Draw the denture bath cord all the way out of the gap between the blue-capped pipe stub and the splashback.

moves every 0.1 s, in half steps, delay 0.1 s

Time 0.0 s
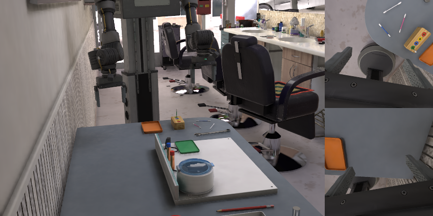C517 R437615645500600500410500456110e433566716 L548603692500600500410500456110e543564768

hold
B502500503
B506500512
B513500526
R505502498 L505502498 B519501540
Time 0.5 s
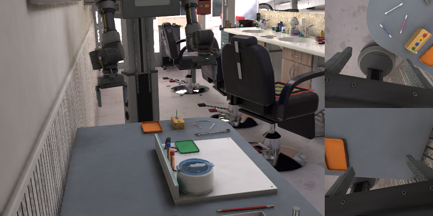C517 R443615642501600500412500453110e437566713 L551603693500600500412500453110e545564768

B526501552
R508502497 L507504499 B531502560
B535502568
B538503575
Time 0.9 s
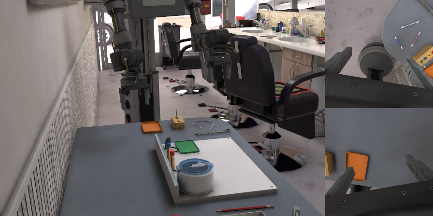C517 R471615631500600500419500441110e451566702 L572603696500600500419500441110e553564770

R502498501 B540503579
B541503581
L504500502 B541503580
B540503578
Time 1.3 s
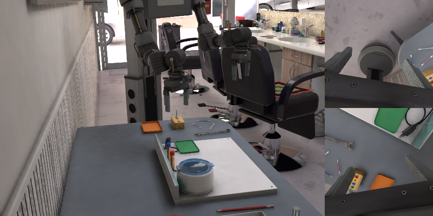C517 R524615621500600500436500423110e490566684 L604603709500600500436500423110e569564777

B538503574
B533502566
L497498501 B529502556
R495498502 L496498500 B523501544
